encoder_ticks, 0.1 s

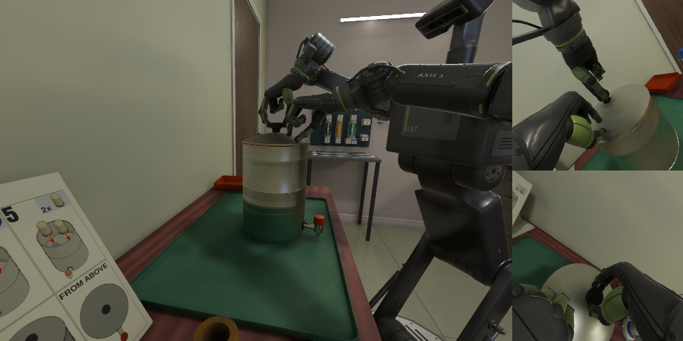R joints 117 30 -100 102 77 -96 100, 514 -134 343, 1 0 -100, 85 -52 1, 29, tips 15 25 124, 24 69 125, 6 70 125, -10 41 57, -22 42 52. L joints 84 33 -78 115 46 -44 47, 491 -61 315, 32 -39 -86, -56 66 -51, 3, tips 16 -33 124, 16 -60 125, 6 -44 75, -10 -40 66, -22 -39 60. Torso joints 471. Base. Camera 766 503 359, -28 -93 -23, -96 28 1
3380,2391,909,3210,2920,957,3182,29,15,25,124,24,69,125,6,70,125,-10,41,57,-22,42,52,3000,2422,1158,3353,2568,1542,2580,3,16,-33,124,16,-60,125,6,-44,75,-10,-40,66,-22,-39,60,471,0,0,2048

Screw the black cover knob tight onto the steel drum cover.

3386,2341,887,3160,2954,891,3301,15,17,45,118,23,60,123,6,61,122,-11,42,57,-22,42,51,2999,2421,1157,3353,2567,1542,2581,8,16,-29,125,15,-61,125,6,-44,74,-10,-40,66,-21,-39,60,470,0,0,2048
